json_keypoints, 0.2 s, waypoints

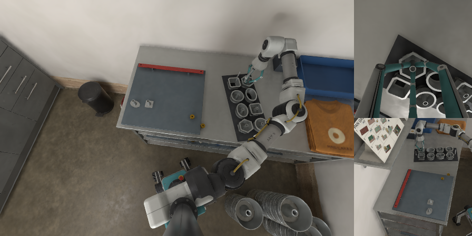R 490 -704 44, -3 0 -100, -95 30 3, 14, tips 0 -14 199, 11 6 200, -12 6 199. Base. Camera 117 -34 912, 33 -13 -93, -38 -92 -1
{"arm": {"points": [493.4, -704.3, 163.5, 506.1, -709.1, 43.0, 473.9, -699.1, 44.0], "thumb": [0.0, -14.0, 198.8], "index": [11.1, 6.2, 199.6], "middle": [-11.6, 6.3, 199.2]}, "base": [0.0, 0.0, 0.000]}

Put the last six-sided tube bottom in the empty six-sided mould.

{"arm": {"points": [493.8, -704.7, 159.9, 506.9, -709.3, 39.4, 473.0, -698.9, 40.5], "thumb": [0.0, -14.4, 198.6], "index": [12.1, 7.2, 199.6], "middle": [-12.6, 7.3, 199.2]}, "base": [0.1, -0.1, 0.000]}
